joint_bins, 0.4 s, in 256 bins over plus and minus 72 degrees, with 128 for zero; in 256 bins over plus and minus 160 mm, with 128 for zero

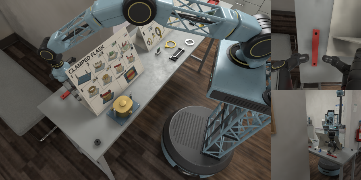R joints -20 69 -1 56 3 58 -145, 878 303 49, -5 1 -100, -95 30 5, 38, tips 0 -32 158, 30 125 157, 0 29 160, -30 125 157. Torso joints 655. Base. Camera 303 749 924, 20 -53 -83, -93 -36 0

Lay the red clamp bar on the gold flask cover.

128 129 128 127 128 128 128 64 128 128 128 128 128 128 128 128 128 128 128 128 128 128 128 128
